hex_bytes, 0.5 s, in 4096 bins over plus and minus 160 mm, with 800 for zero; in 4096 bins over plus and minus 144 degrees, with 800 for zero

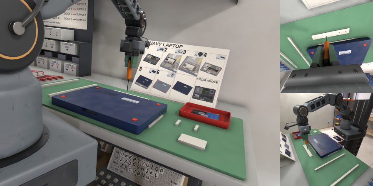R -28 106 828, 0 100 0, 88 0 -48, 18. Base. Camera 257, 3 27 96, 99 -12 0

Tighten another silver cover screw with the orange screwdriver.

65751F6BE8018017AEE62800800800
